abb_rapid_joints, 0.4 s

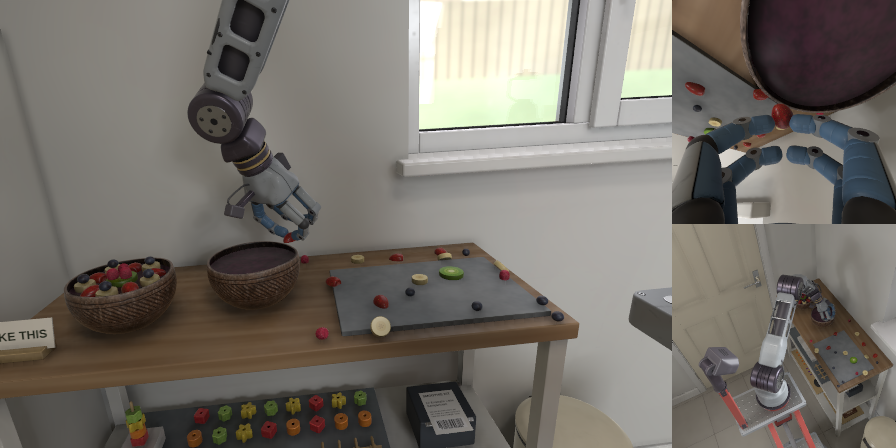R joints 46 55 85 -43 48 29, 576 -551 120, -35 -36 -86, 73 -69 -1, 14, tips 18 -16 131, 18 14 131, -18 10 129, -18 -10 129. Torso joints 523. Camera 559 118 329, -8 -95 -29, -99 10 -5
MoveAbsJ [45.7,54.5,85.1,-42.7,48.3,29.0], vmax, fine, tool0;
g_MoveTo 14.1;
Set_thumb [18.4,-16.3,131.1];
Set_index [18.4,13.8,131.0];
Set_middle [-18.4,9.9,129.2];
Set_ring [-18.4,-9.9,129.2];
Set_torso [523.4];

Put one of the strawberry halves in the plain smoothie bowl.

MoveAbsJ [39.3,60.4,71.3,-34.6,60.0,31.7], vmax, fine, tool0;
g_MoveTo 0.1;
Set_thumb [18.4,-13.4,129.6];
Set_index [18.4,9.8,129.2];
Set_middle [-18.4,10.4,129.2];
Set_ring [-18.4,-10.3,129.2];
